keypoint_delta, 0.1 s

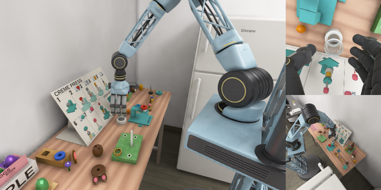R -111 498 822, 0 100 0, -8 0 -100, 78, tips 0 -52 176, 30 50 178, 0 49 178, -30 50 178. Base. Camera 603, 1 45 89, 100 -3 0

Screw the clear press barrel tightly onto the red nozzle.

R500541498501500504500500495t500499500i500500500m500500500r500500500 B500500500
